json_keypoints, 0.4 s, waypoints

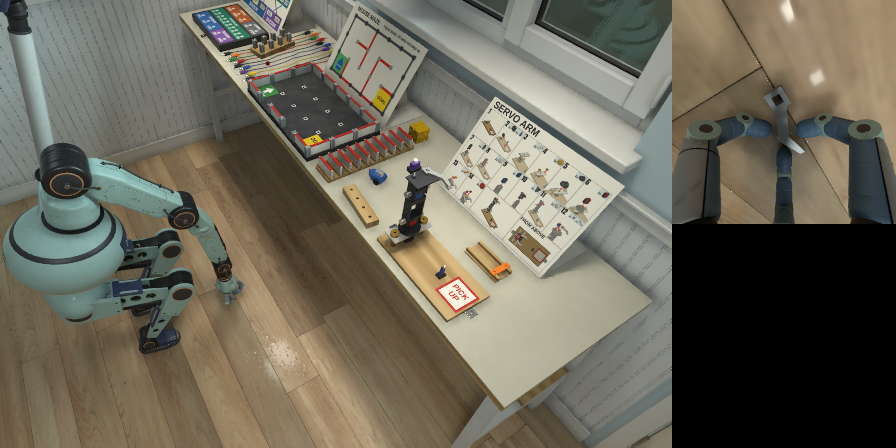R 323 5 -1, 0 0 -100, 61 -79 0, 31, tips 0 -24 132, 21 12 132, -20 12 132. Base. Camera 253 -1173 1734, 29 59 -75, 91 -42 2
{"arm": {"points": [323.4, 4.7, 119.3, 307.6, 24.8, -0.7, 338.9, -15.6, -0.7], "thumb": [0.0, -23.5, 132.4], "index": [20.5, 11.6, 132.3], "middle": [-20.3, 11.9, 132.4]}, "base": [0.0, 0.0, 0.000]}

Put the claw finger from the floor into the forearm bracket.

{"arm": {"points": [322.6, 4.5, 118.7, 309.4, 21.2, -1.3, 335.6, -12.4, -1.3], "thumb": [0.0, -19.1, 132.3], "index": [16.8, 9.7, 132.3], "middle": [-16.2, 9.9, 132.3]}, "base": [-0.2, -0.1, 0.000]}
